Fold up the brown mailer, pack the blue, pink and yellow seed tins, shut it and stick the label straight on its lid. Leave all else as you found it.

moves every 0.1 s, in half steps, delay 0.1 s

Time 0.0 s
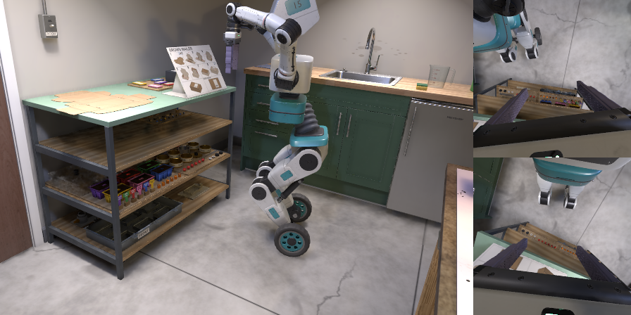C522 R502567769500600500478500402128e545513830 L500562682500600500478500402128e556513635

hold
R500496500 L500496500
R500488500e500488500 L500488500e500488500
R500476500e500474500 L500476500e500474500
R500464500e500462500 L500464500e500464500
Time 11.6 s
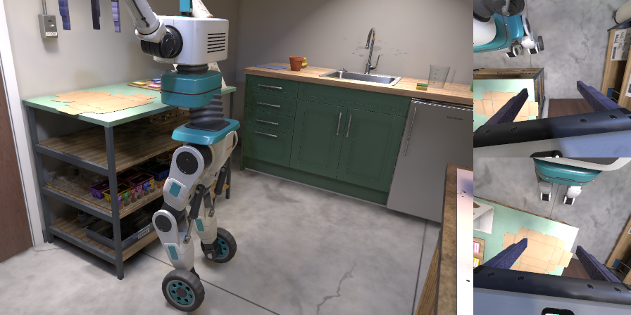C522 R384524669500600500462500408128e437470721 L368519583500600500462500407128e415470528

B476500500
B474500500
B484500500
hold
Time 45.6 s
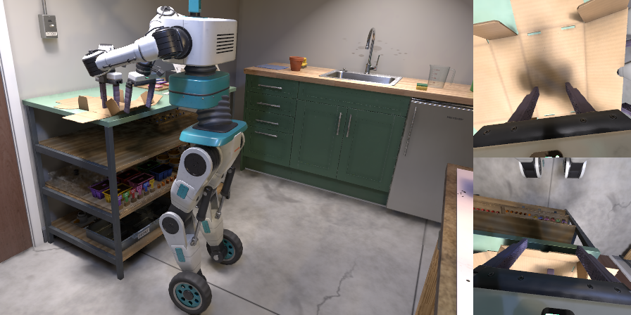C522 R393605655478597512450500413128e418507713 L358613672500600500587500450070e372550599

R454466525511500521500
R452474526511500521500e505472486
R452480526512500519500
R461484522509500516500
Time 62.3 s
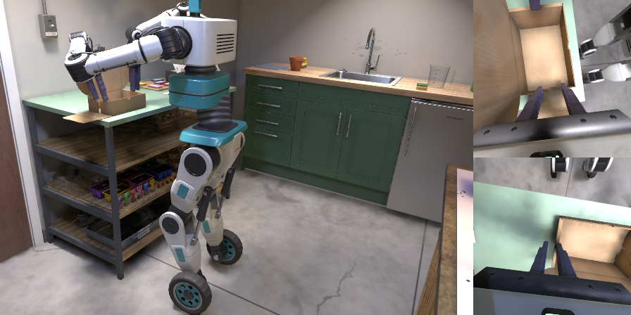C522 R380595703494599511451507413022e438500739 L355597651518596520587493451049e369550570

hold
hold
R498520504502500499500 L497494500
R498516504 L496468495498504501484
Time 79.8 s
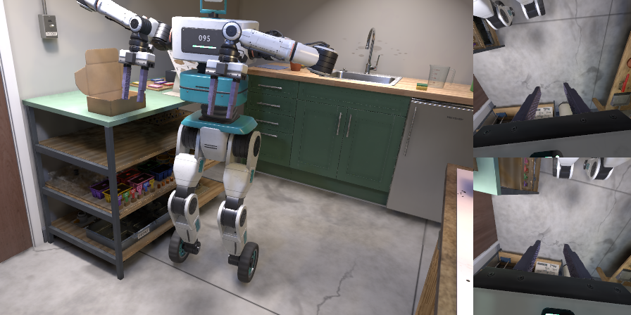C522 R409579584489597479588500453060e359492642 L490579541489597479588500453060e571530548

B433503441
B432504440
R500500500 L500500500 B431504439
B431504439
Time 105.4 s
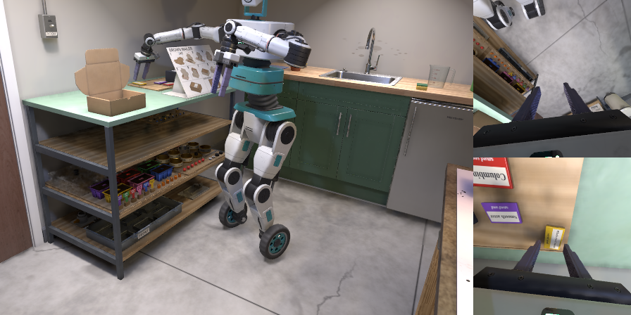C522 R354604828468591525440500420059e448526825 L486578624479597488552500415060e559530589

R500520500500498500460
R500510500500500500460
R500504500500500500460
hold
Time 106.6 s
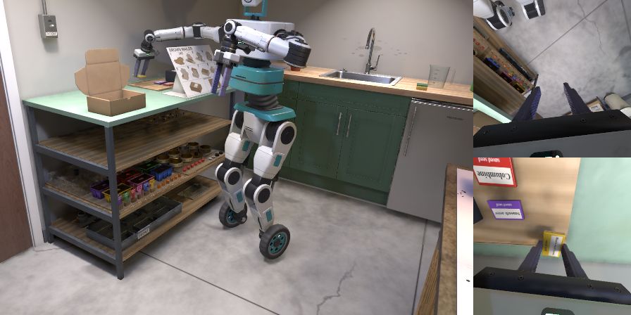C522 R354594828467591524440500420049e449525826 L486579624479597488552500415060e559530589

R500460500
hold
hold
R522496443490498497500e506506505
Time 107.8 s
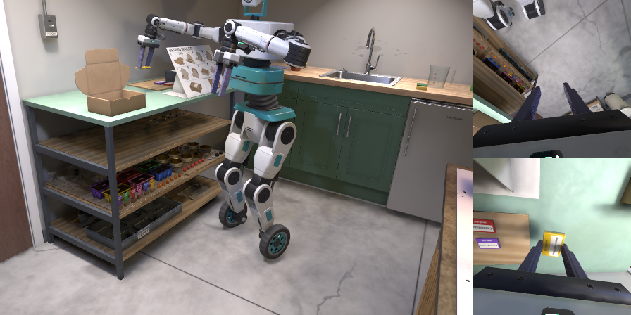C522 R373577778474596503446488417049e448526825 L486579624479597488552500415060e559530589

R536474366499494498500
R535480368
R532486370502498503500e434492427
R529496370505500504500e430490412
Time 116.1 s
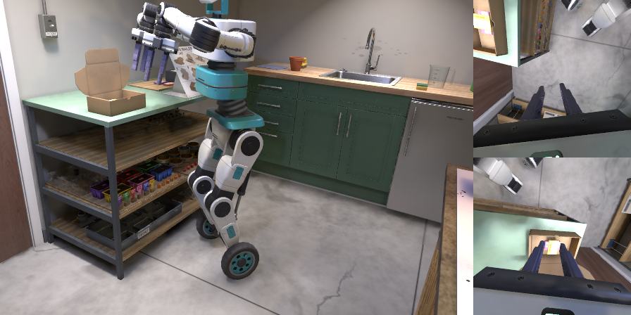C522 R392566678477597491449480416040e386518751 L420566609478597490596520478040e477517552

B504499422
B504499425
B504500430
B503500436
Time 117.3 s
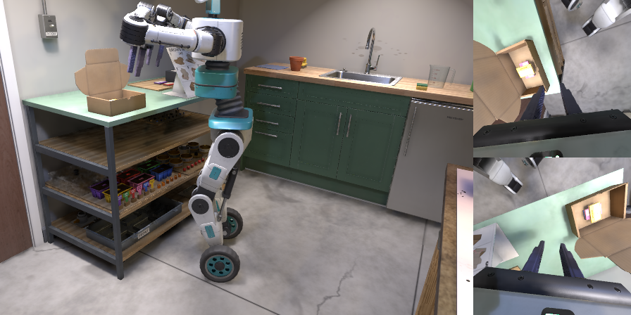C522 R398566724476597502417480448040e429518795 L392566650476597501576520438040e415517576

R499500498
hold
hold
R498474491486520478500 L442498504504496492500
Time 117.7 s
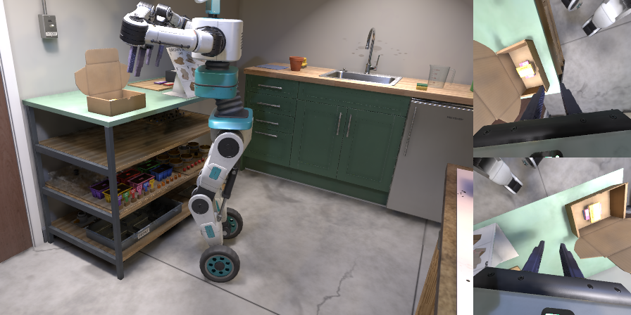C522 R397566724476597502417480448040e428518795 L392566650476597501576520438040e415517576

R494450482472542461497 L384494506508492484500
R472460473478560461500e482468473 L358492503511490484500
R452482466492570473500e469460453 L359488500510492490500
R432490467500574493500 L363482502511492494500
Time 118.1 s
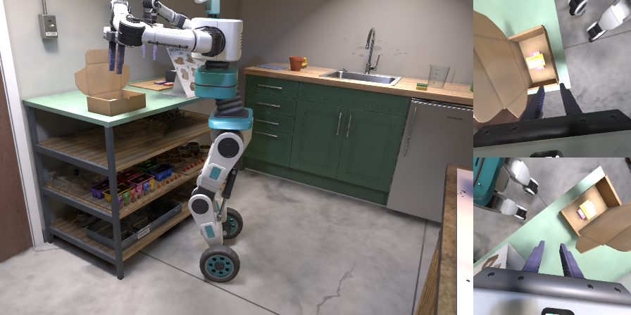C522 R393558720499600493402498481037e426514791 L369564650486599506581515443040e412519580

R417494473503572508500 L368480508515492496500
R413498486502562516500 L387478514513492497500
R418500495500550520500 L407478516509494498500
R423500501500542523500 L419476519506494498500
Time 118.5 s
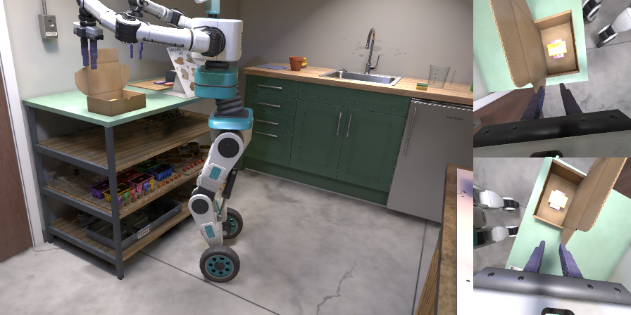C522 R377557715492600496405494530037e420509781 L343560652491599514585515449040e405517594

R438500502500532520500 L437480516504494499500
R467500500500516510500 L466492508
hold
R500500500500500503500
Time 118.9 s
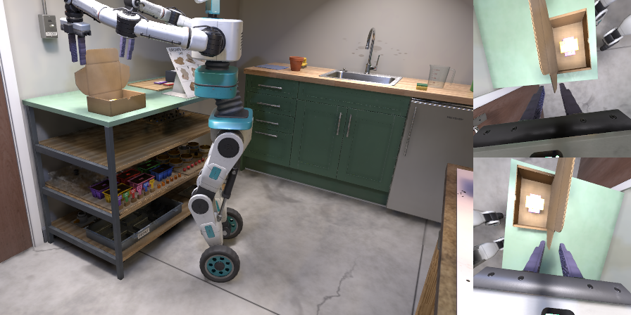C522 R366557715482598498413485548037e418508777 L333558654492598517586515452040e401513608

L500498500
hold
hold
hold
hold
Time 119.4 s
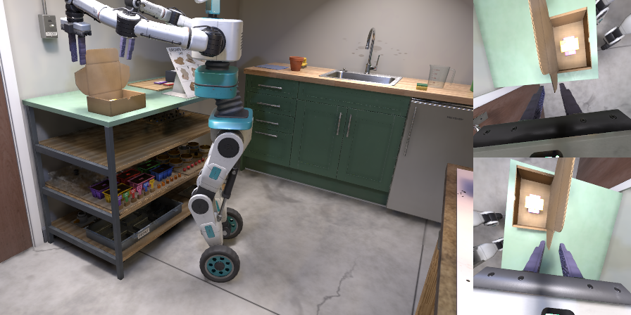C522 R366557715481598498414484548037e418509778 L333557654491598517586516452040e401514608

hold
R498540501499500496500 L497538500498500497500
R498574501497500492500 L497574500497500492500
R500574500496500491500 L498574501496500491500
R502548499495500494463 L503546500495500494460
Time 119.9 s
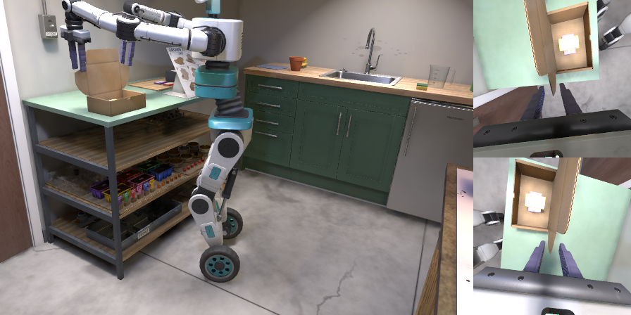C522 R366567715485599497413488548037e418513779 L333567654495599515587512452040e401517609

R504522499 L504520499498500497500
L502506499
hold
hold
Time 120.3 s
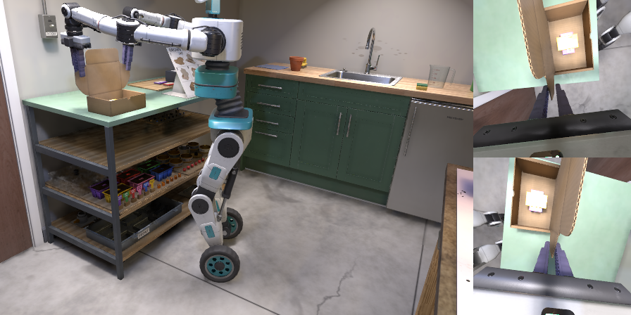C522 R367572715487599495413491548005e417516780 L333571654497599514587509452008e400520611

hold
R502498499500504500500 L502500499500496500500
R511500491498528501500 L512500493502472499500
R522502483497552502500 L524502489503448498500
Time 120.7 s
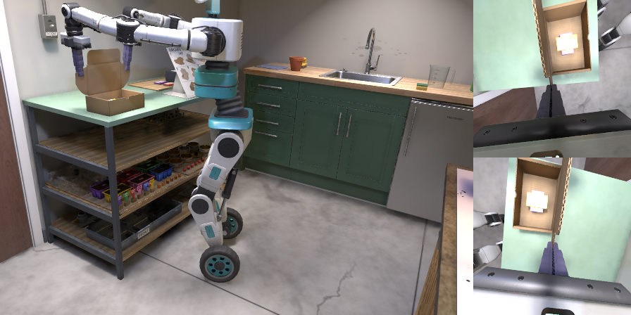C522 R367572715487599495415491552002e417516779 L333572654497599514589509455002e400520610

R524502479494566502500e499490496 L530502490505434496500
R518500481494572502500e495486486 L526502495505428496500
R511502481494574502500e492490483 L523502500505426496500
R509502478494574502500e489490476 L522502503506426495500
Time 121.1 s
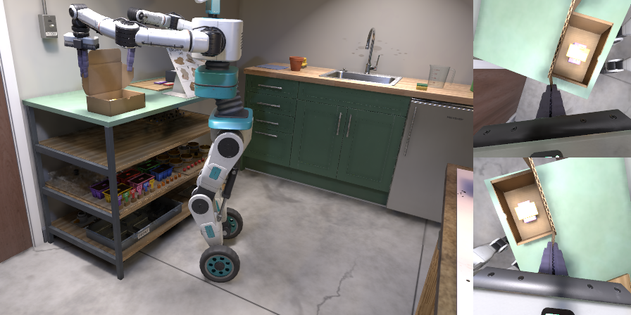C522 R371572711483599499450492586002e417514778 L339572652491599515600508504002e403522599

R506500478494574502500 L522502506506426495500
R503500478494574502500 L522502509505426496500
R500502477494574502500 L520502513505426496500
R497502477495574504500 L518502514506426495500
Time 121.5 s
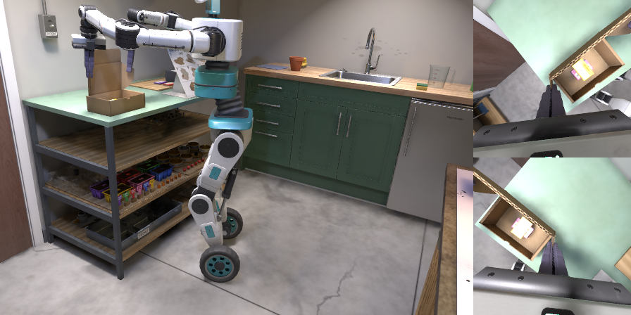C522 R372573706482598504503496600002e415513773 L344572654486598513583504556002e404523594

R494500479495570504500 L515502516506430498500
R494500482496562505500 L513502513507438500500
R506506485502538516500 L515508503511462511500
R519514485513514527500 L520514490517486525500
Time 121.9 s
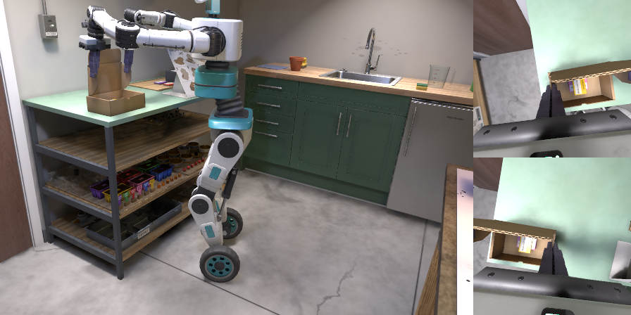C522 R372573701482598510549500587002e412512765 L347573657481598510548500588002e405523593

R528520484521502537500 L525522481522496536500
R529526483523500540500 L527528479523498540500
R529532485524502542500 L528534481524500542500
R527532487524502542500e492484413 L525534483524500542500e582538417
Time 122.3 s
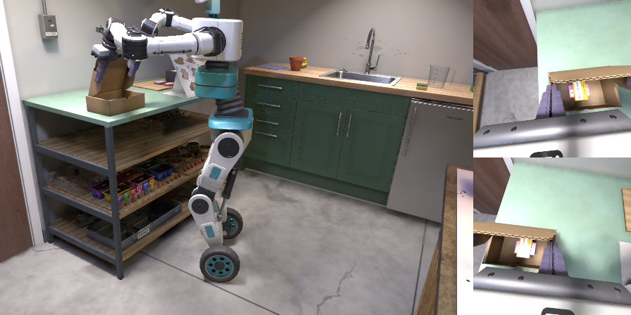C522 R377578698455586525551501586002e410509757 L353577654455586524546499589002e415530574

R521530489521500537500e498478408 L521532484521500537500
R514524492515500529500e500492422 L514526489516500528500
R508514497508502517500 L506516495508500514500
hold
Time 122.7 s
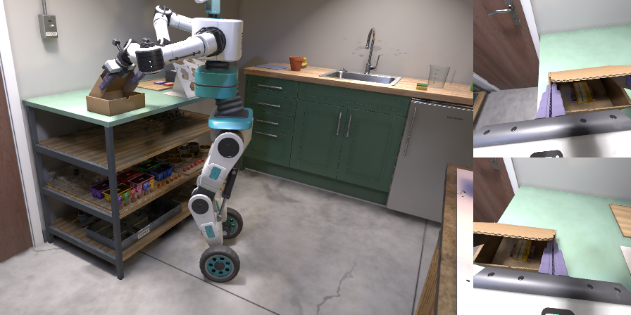C522 R381584696436568536550502586002e409506739 L357583652435567536546498589002e431538560

L500502500
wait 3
R500500500501500502518
hold
hold
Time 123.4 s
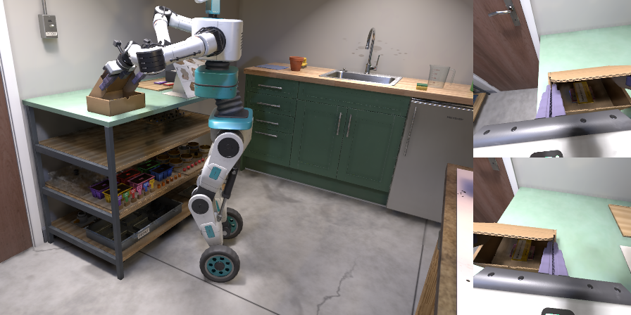C522 R381584696436567536551502586002e409507738 L357583652435567536547498588002e432539559

hold
R500500500
hold
R514486492494500492500
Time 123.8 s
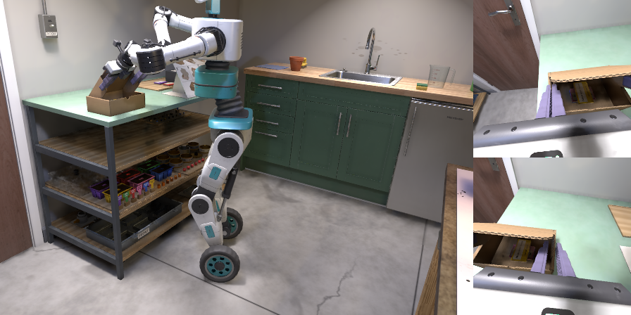C522 R381584696435567537551502586020e409507738 L357583652435567536546498589002e432538559

R539464478486500475500e513456523
R555450493486488458500e520444563
R563446533495466444500
R549444548506442442490
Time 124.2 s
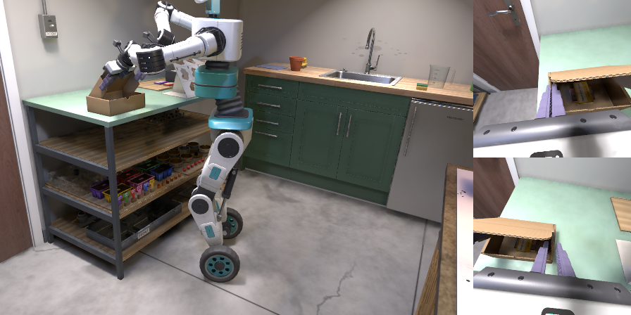C522 R389577694447579530548500588020e412500744 L357584651435567536546498589002e432539559

R527438525520420454500
R510434503529406463480
R508432497532402466500
R501440492533402470500
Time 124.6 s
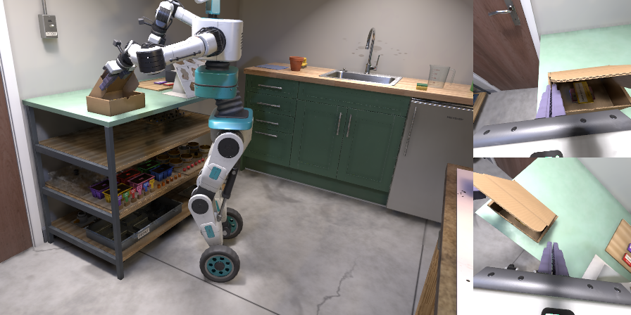C522 R396564700465592518491478597000e416496763 L357583652435567535546498589002e432539559

R491458479533400477500
R486472468533398480500e503474468
R486474465534396482500e505470464
R481478459532396483500e496490458
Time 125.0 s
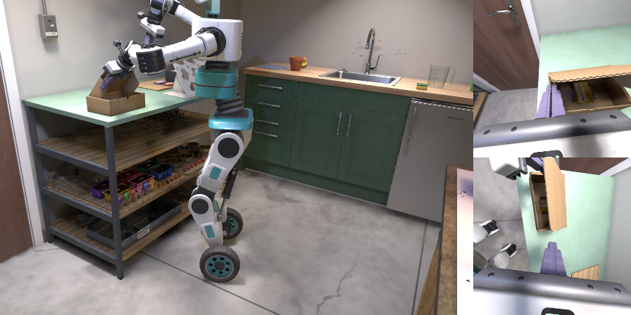C522 R395554696471594516425467557000e417492760 L357583652435567535546498589002e432539559

R474494452532398483500e485510451
R467504444532398483500e483514442
R465506441534396482500
R465508454529406483500
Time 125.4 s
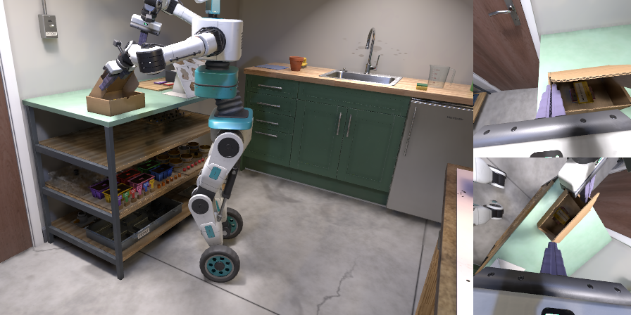C522 R389552685470594517406474480000e415492749 L357583652435567535546498589002e432538559

R461514475523424487500
R457518490520434490500
R455520494518438491500
R468520492514452492500
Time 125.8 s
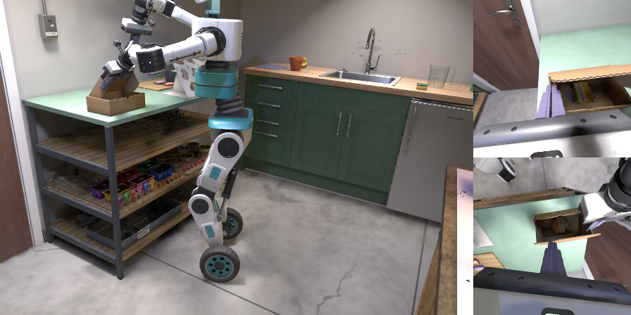C522 R381554679470594517434493425000e413496741 L357583652435567535546498589002e432538559

R493518490
R508514494502494499500
R508506497
hold
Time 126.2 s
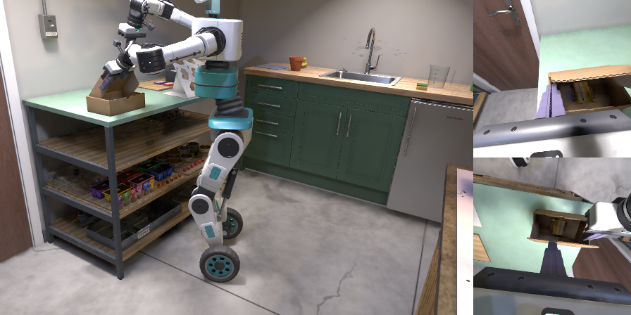C522 R378558677471594517451500413000e412499739 L357583652435567535546498589002e432538559

hold
hold
L500500500500500500518
hold
hold
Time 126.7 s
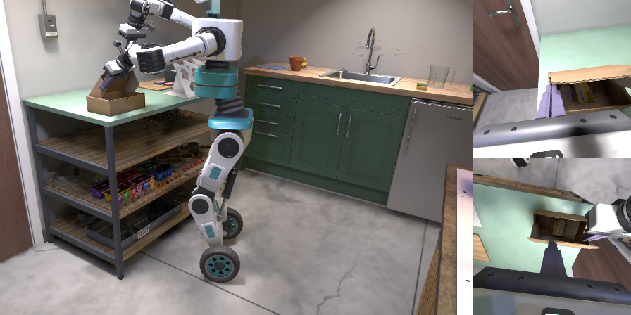C522 R379558677470594517451500413000e412499739 L357584651435567535546498589005e432539559

L500500500
L512486493496498491500
L537464476488498474500
L528460454480504460500
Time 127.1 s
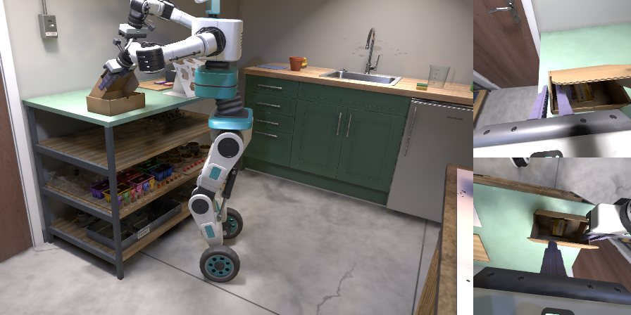C522 R378558677470594517451500413000e412499739 L359582650438571533545498589020e432538559

L482478431478514451500
L449492446485518454500
L443496488496512465500
L445498520501506474500
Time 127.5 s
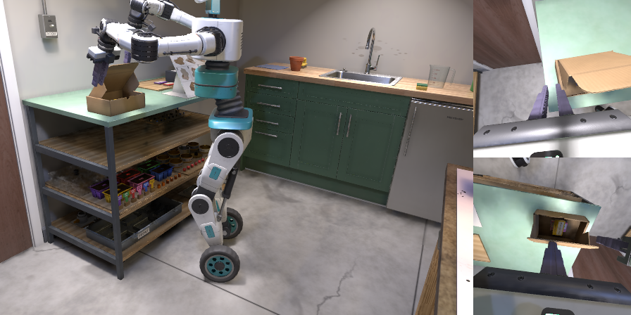C522 R378558677470594517451500413000e412498739 L355577639467590528552493585020e426529562

L443498528501506479500
L449502539503504480490
L459508559504502482500
L465510572502502483480
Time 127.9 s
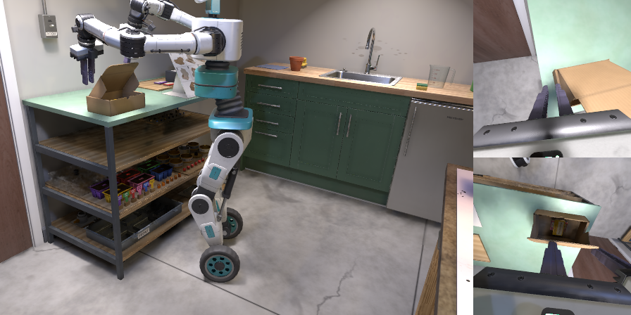C522 R378558677470594517451500413000e412498739 L344577647485594531553481583020e413528577

L467510576502504483500
L478512573503502488500
L498518567501500494500
L512522561
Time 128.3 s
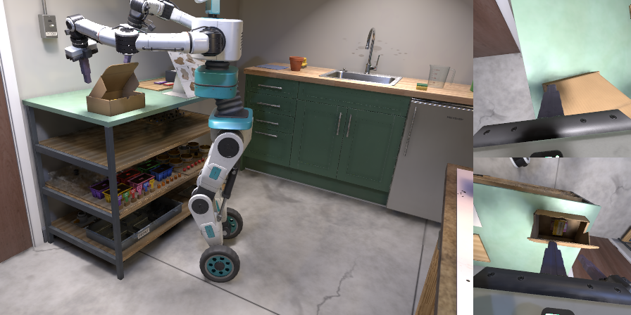C522 R378558677471594517451500413000e412498739 L338580663497594534553473581000e403528598

L516524561500498500500
R509512496 L523530570
R526532485 L540544585500500500500
R540546477 L540552572
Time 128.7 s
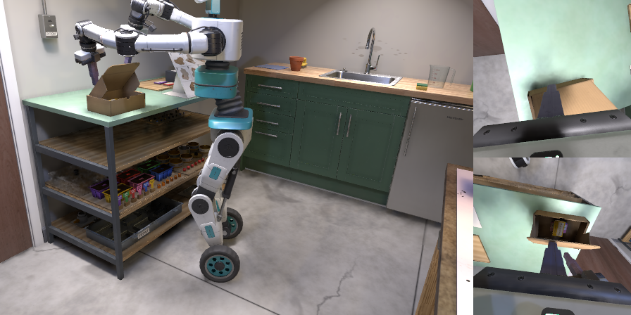C522 R380560676470594517451500413000e412499739 L343586678497594533552473581000e401530605

R545548476500498500500 L521552537
R543560474 L503540508
R542578476 L499518498
R535592480500500500500
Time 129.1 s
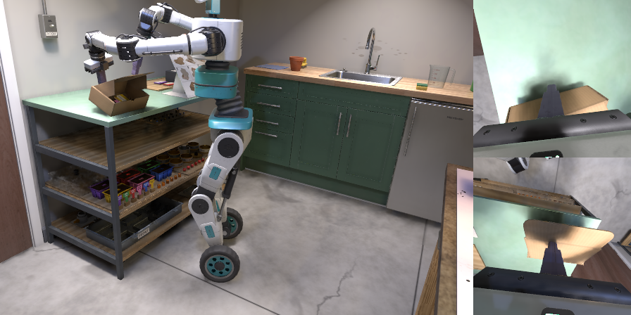C522 R389572671470594516452500412000e411503735 L347596686497594533552473581000e401535609

R526596485
R516592491
R508580497
R497566502
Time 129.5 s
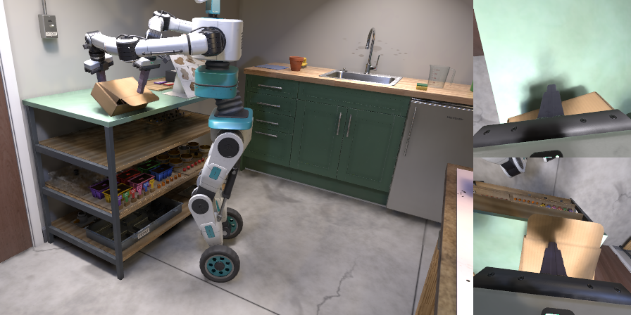C522 R394592668470594517452500412000e409512730 L347595685497594533552473581000e401536609

R489552506
R483540511
R477532513
R494518505499500498500
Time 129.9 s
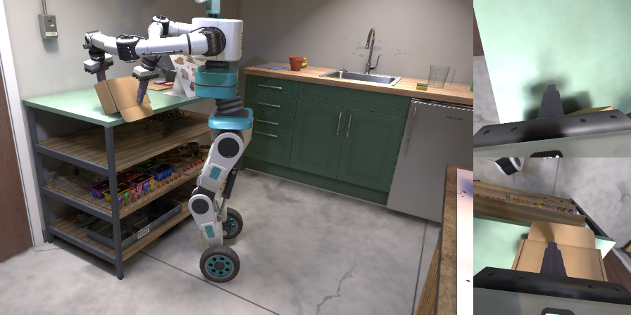C522 R393602669470594516452500412000e408518730 L347595685497594533552473581000e401536608

R527500487498500494500
R552482473494500489500
R560464467493502488500
R546464475494500489500
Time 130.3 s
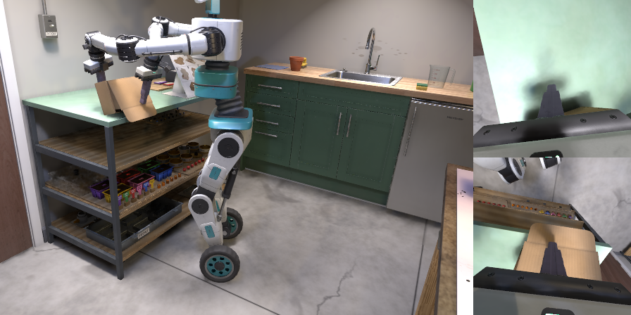C522 R399600665475596514452500412000e408519729 L347596685497594533552473581000e401536608

R521482489497500492500
hold
hold
hold
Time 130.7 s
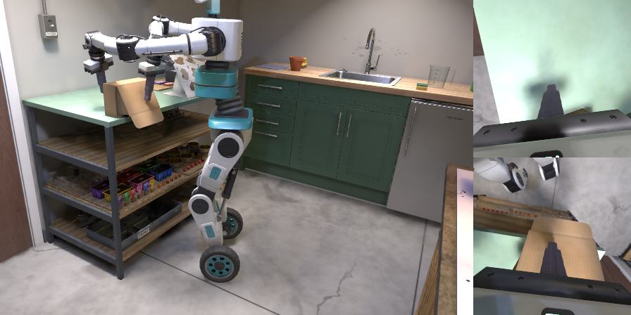C522 R404597663479597512452500412000e408517728 L347595685497594533552473581000e401536608

hold
hold
hold
hold
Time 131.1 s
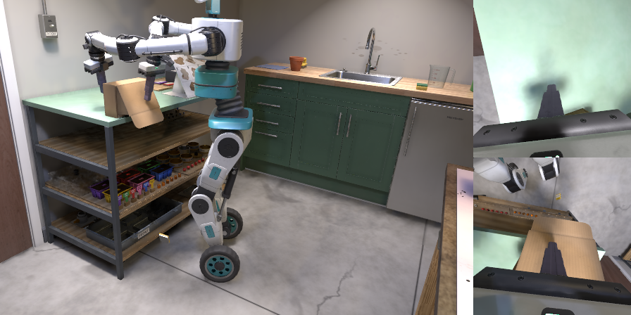C522 R404597663479597512452500412000e408517728 L347595685497594533552473581000e401536608

hold
hold
hold
hold
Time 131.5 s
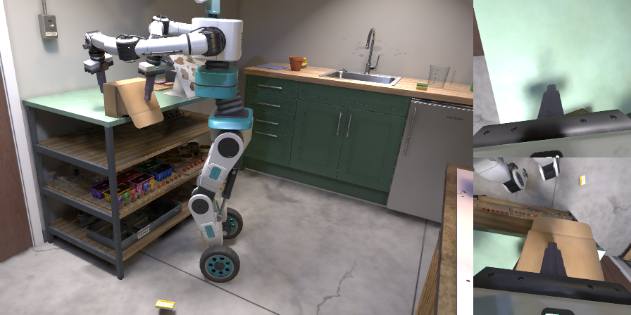C522 R404597663479597512452500412000e408518728 L347595685497594533552473581000e401536608

hold
hold
hold
hold
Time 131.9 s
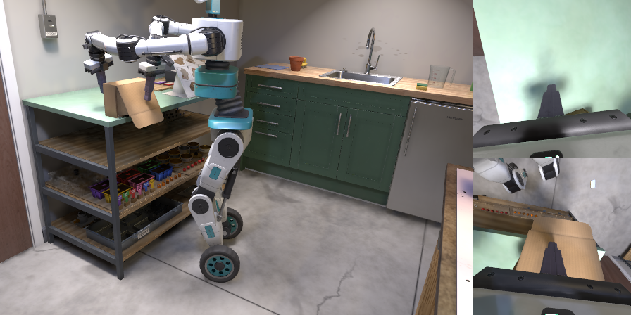C522 R404597663479597512452500412000e408517728 L347595685497594533552473581000e401536608

hold
hold
R523478530486498498500 L497492470496498505500
R545458566474494495500 L493484438493498510500
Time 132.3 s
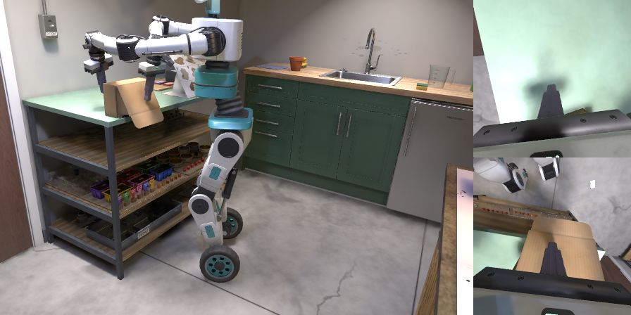C522 R404597664479597511452499412000e408517728 L347595685496594533552474581000e401536608

R547452595478496494500 L491480426491498512500
R533460606 L494482426491496512500
R501470603507500512500 L498482428497498512500
R475480589516500528500 L503482432504500512500
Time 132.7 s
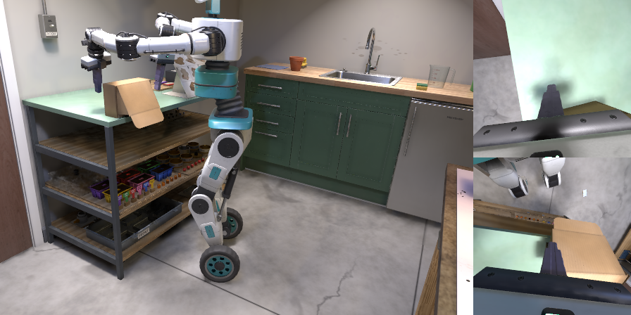C522 R412587684480598498454489412000e409514756 L345591669486595527552484584000e404533596

R477488553514500522500 L507482434506500511500
L510482434507500512500
R498500504 L526482419511500517500e569496397
R492502503504500505500 L549482402513500523500
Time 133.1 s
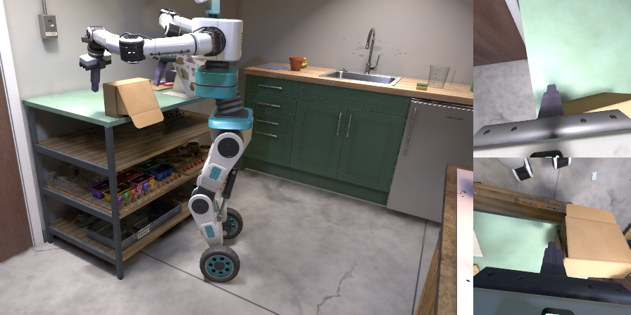C522 R408585693468595505456489411000e412509762 L347587654476592532554485583000e412533580

R458506517513500527500 L574492413512498526500
R425510530521498547500 L586506442509498526500
R443506521515498536500 L561510474504498515500
R479500509 L522504493
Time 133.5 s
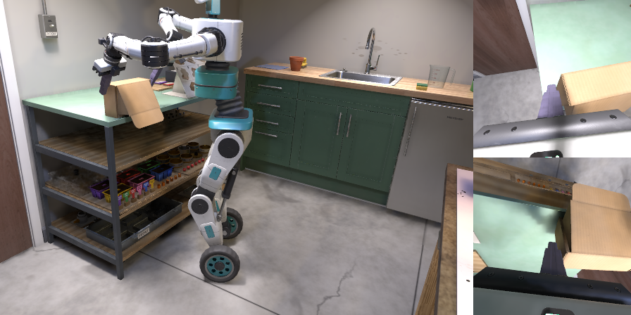C522 R398587697449585513459489410000e411508758 L363586638459583538555489583000e436533556

hold
hold
R497502492 L503502508
R495504486 L508504514
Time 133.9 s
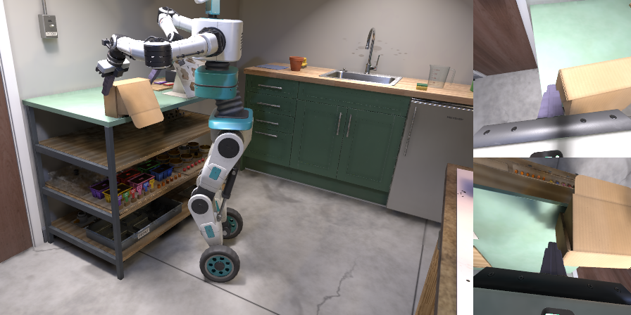C522 R397587698446583514459488410000e411507756 L364586638459583538555490583000e439533554

R492504486 L509504516
R493502490499500498500 L504500512
R487498500493500490500 L493498510496502491500
R480496507487500480500 L481496515489502479500
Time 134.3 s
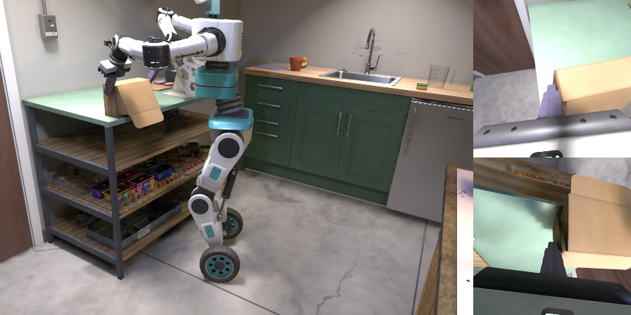C522 R395587695447584514459489410000e410508754 L365587640460584537555490583000e438533555

R469494516483500471500 L470494520483500468500
R462496519479500463500 L464496525479500463500
R459500522476500458500 L459500526476500458500
R456504521475498461500 L458504527478500459500
